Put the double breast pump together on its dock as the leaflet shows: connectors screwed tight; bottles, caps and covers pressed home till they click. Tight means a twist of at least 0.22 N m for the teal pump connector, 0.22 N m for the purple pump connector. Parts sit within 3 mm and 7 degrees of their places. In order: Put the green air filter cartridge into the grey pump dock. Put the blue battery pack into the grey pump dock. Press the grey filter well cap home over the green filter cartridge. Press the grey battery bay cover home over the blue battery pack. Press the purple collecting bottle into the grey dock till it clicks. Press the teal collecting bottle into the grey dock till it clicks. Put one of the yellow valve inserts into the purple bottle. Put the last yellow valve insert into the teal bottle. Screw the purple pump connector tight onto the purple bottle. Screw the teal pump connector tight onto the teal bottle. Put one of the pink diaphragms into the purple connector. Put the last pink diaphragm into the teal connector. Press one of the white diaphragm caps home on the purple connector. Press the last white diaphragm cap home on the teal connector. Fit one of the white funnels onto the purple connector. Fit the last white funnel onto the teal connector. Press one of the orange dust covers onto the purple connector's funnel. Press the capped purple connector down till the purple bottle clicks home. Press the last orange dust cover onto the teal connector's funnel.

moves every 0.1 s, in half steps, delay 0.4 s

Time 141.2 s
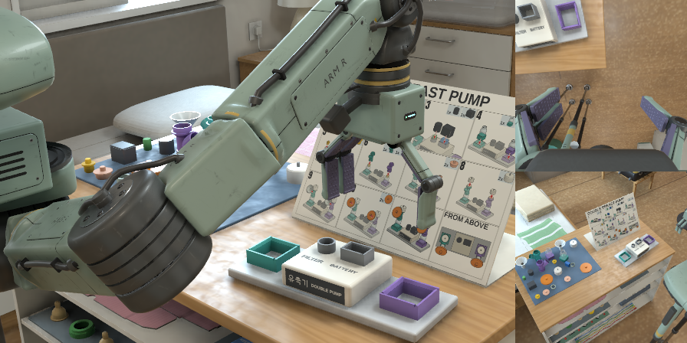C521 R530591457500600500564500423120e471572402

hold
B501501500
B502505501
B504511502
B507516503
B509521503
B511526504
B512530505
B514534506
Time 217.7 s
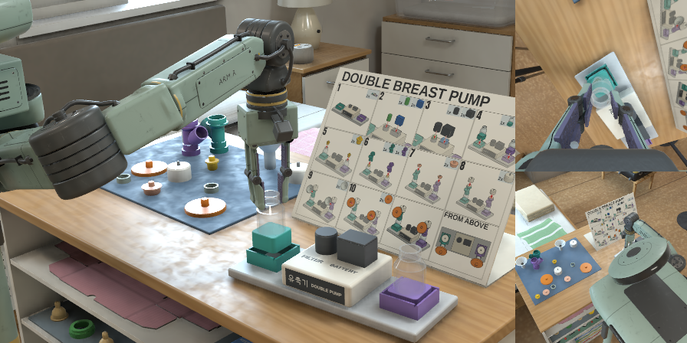C521 R499622546499600500595501531030e441578479

R500510500
hold
hold
R500508500
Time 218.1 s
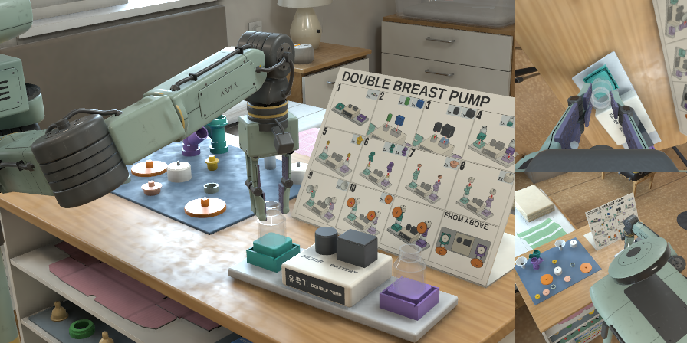C521 R499627546499600500595501531030e441580479

R500516500
R500522500
R500526500
R500526500
R500524500
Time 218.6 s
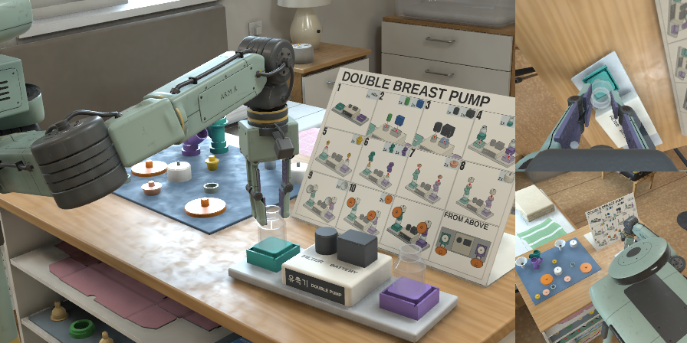C521 R499628546499600500595501531030e441580479

R500518500
R500510500
R500502500
R500498500
R500496500
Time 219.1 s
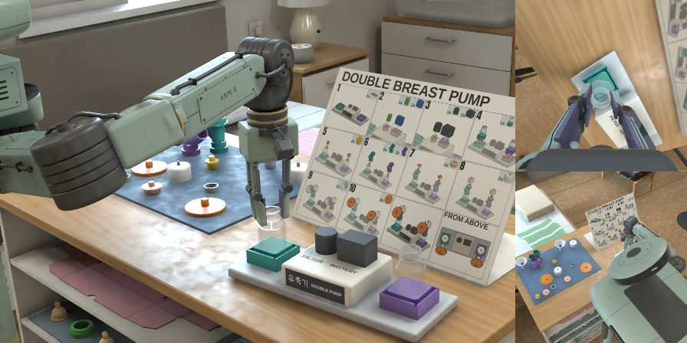C521 R499628546499600500595501531030e442581479

hold
hold
R500496500500500500516
hold
hold
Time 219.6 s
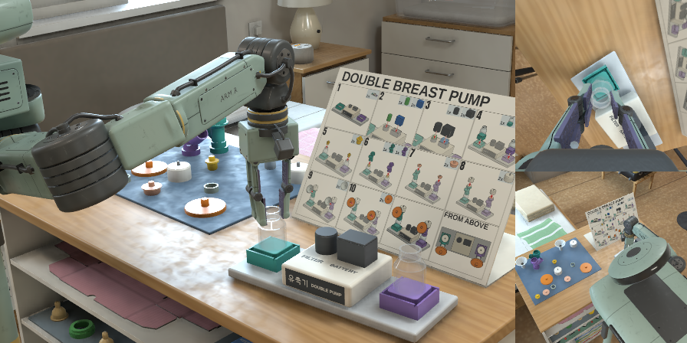C521 R499628546499600500595501531030e441581478

hold
hold
hold
hold
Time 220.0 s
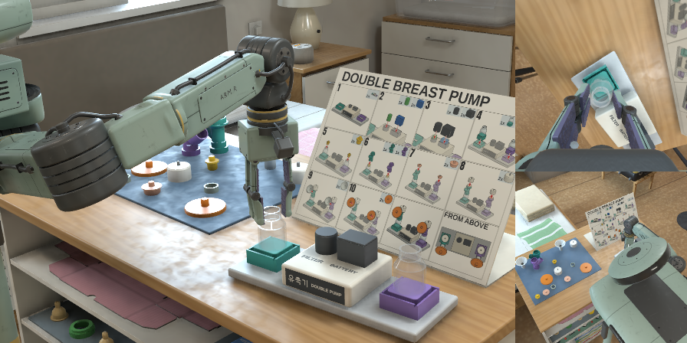C521 R499628546499600500595501531042e441581478

hold
R497474504e497480504
R489452513e498466510
R468452539e503464514
R445474569500500500497e512474519
R433490584e521478523
R431502585e524480526
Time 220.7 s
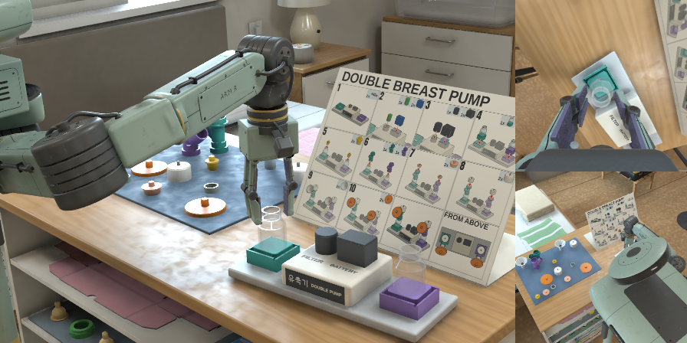C521 R499626547499600500595501531046e441580479

R431506585e527476531
R430508588e533476537
R430506588
R431506585e555504550
